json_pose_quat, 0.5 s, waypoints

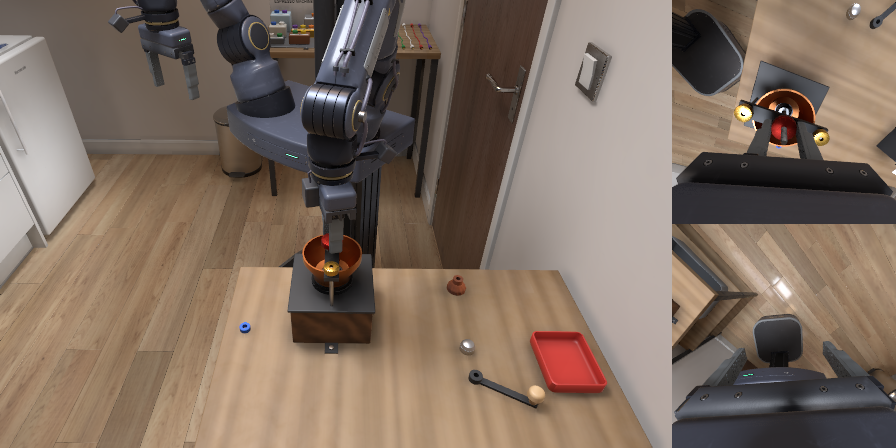R 367 -87 1129, 0 0 -100, 0 -100 0, 110. L 447 401 1010, 0 0 -100, 62 79 0, 35. Base. Camera 924 778 1500, -63 -49 -61, -61 79 0
{"right": {"position": [0.367, -0.087, 1.129], "rotation": [0.001, -1.000, 0.000, 0.000], "gripper": 0.110}, "left": {"position": [0.447, 0.401, 1.010], "rotation": [0.000, -0.326, -0.946, 0.000], "gripper": 0.035}, "base": [0.000, 0.000, 0.000]}

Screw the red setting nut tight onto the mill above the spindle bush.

{"left": {"position": [0.448, 0.400, 1.009], "rotation": [0.001, -0.798, -0.603, 0.000], "gripper": 0.027}}
